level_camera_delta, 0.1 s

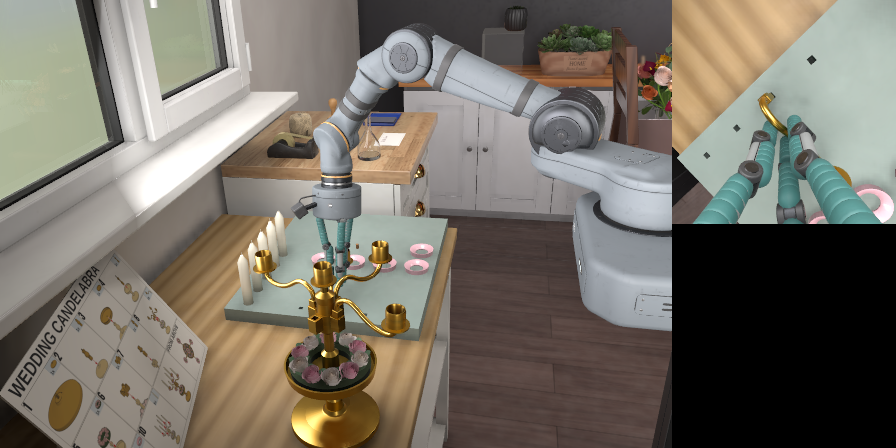R -40 661 1117, -6 98 -20, -96 0 27, 14. Camera 746, -3 43 90, 100 7 0

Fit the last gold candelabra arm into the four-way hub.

R498460490502492500493
